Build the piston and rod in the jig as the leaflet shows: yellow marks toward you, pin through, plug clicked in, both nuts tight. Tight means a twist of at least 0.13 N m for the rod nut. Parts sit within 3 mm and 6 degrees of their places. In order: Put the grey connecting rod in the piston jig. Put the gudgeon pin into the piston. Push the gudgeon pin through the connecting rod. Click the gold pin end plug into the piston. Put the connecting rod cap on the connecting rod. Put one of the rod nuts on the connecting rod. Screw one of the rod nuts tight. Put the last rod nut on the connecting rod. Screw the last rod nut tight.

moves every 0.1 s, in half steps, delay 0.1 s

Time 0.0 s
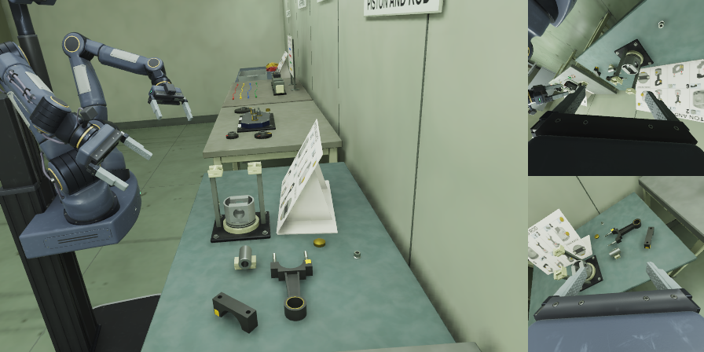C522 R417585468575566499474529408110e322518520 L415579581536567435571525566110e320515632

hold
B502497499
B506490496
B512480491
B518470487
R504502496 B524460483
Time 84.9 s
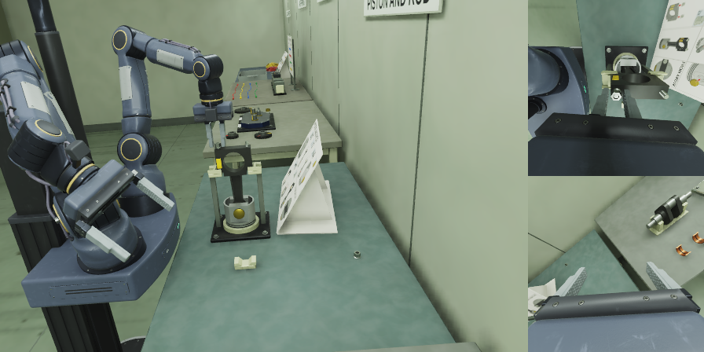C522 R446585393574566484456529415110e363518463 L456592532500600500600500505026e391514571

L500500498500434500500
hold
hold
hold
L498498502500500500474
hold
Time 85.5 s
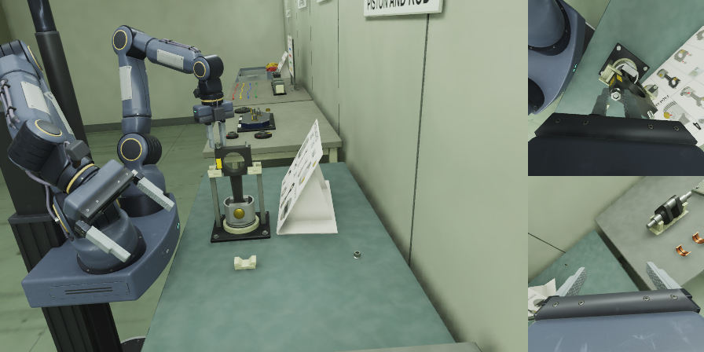C522 R446585393574566484456529415110e363518463 L456592532500600500586501552026e392514571

hold
hold
L500500498
hold
L500500498500524498500
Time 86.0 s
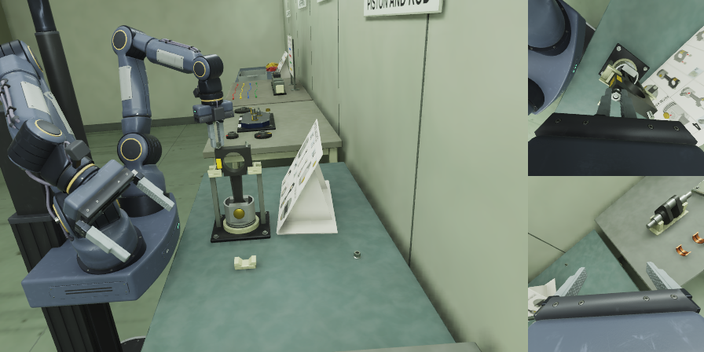C522 R446585393574566484456529415110e363518463 L456592532499600500586501552015e391514571

L500500498500566498500
L500500498500598500500
L500500498500608500500
L498500498500608500500
L498500498500608500500
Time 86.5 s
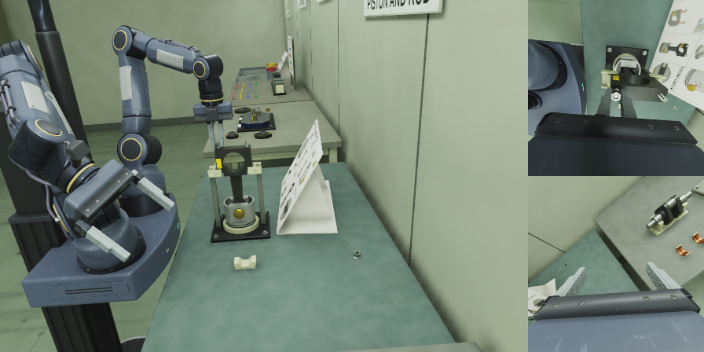C522 R446585393574566484456529415110e363518463 L456592532500600500600500493015e392514571

L498500498500612500500
L498500498500612500500
L498500500500610500500
L498500500500612500500
L496500500500610500500
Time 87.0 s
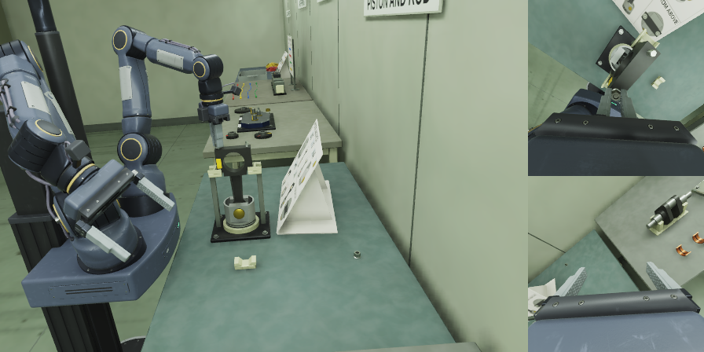C522 R446585393574566484456529415110e363518463 L457592532500600500547500412015e392514571

L496500500500608502500
L496500500500608502500
L496500502500610500500
L496500502500610500500
L498500502500606500500
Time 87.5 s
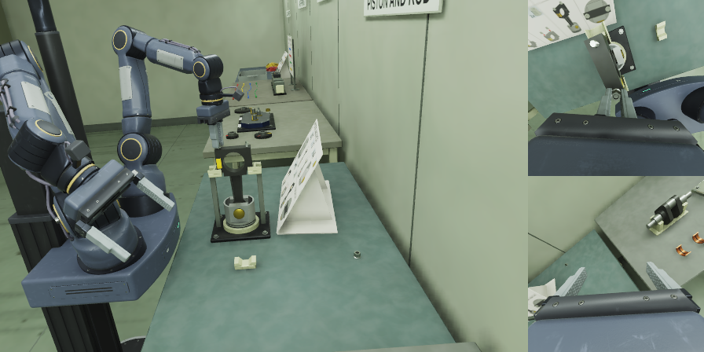C522 R446585393574566484456529415110e363518463 L457592532500600500450500414015e391514571

L498500502502610500500
L498500502502610500500
L498500504500608500500
L498500504500610500500
L500500502502610500500
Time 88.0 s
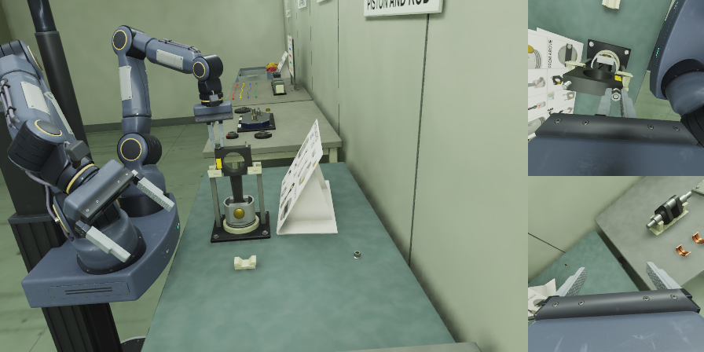C522 R446585393574566484456529415110e363518463 L456592532500600500400500495015e391514571

L500500502502608500500
L500500504500610500500
L500500502500610500500
L500500502500608500500
L500500502500608500500
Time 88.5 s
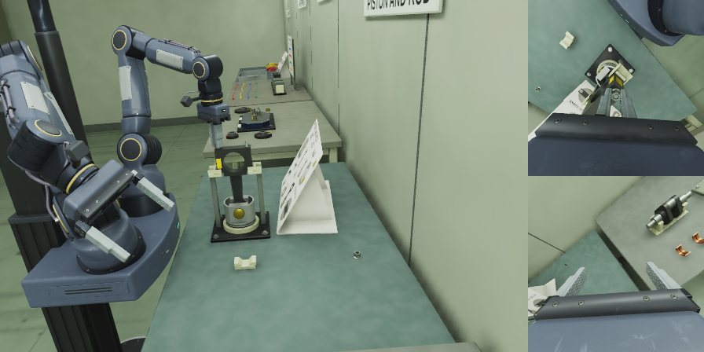C522 R446585393574566484456529415110e363518463 L456592532500600500443500582015e391514571

L502500502500586500500
L502500502500542500500
hold
hold
L502500500500498500511
